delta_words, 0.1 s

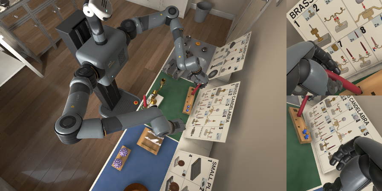R 170 773 189, 0 100 0, 96 0 29, 38, tips 17 20 123, 26 74 125, 6 74 125, -13 40 66. L 395 844 504, 0 100 0, -95 0 32, 9, tips 17 -34 123, 25 -60 124, 6 -58 124, -13 -42 57. Base. Camera 996, 0 89 45, 100 0 0

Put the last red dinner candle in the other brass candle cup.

Rt500500500i500500500m500500500r500500500 L up 23 tipaway 0 close 9t501491497i500504499m500504498r500500500 B500500500
